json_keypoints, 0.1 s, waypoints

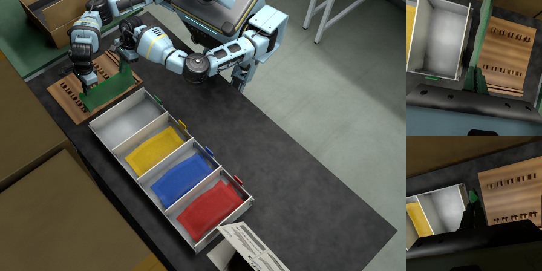R 648 -204 195, 20 -4 -98, -20 -98 0, 6. L 476 -170 196, 40 -8 -91, -19 -98 0, 4. Base. Camera 1100 751 1479, -39 -31 -87, -61 79 0
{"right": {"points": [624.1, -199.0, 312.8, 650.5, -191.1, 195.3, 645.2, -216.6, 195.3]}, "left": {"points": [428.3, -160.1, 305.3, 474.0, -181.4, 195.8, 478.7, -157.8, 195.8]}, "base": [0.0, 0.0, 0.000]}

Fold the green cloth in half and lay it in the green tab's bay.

{"right": {"points": [624.1, -199.0, 284.8, 651.2, -190.7, 167.4, 645.3, -217.1, 167.3]}, "left": {"points": [429.6, -158.7, 277.3, 474.4, -181.3, 167.7, 479.1, -159.6, 167.4]}, "base": [-0.1, 0.4, 0.000]}
